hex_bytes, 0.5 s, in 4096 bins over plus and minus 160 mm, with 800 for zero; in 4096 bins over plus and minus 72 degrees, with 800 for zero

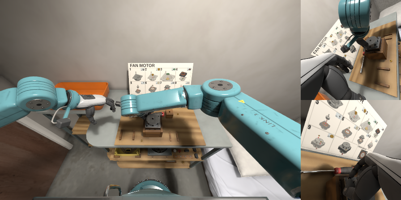R -16 470 317, 0 100 0, 64 0 77, 0, tips 17 35 106, 18 57 108, 7 44 67. L -207 373 254, 0 100 -1, -64 0 -77, 75, tips 15 -2 124, 24 -92 126, 6 -92 125. Base. Head 0 47. Camera 574, 0 73 68, 100 0 0

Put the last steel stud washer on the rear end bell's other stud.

80080080F800800800FA78007D380D7F582F817800800800800800800800800800390800800800800800800800800800800800800800800
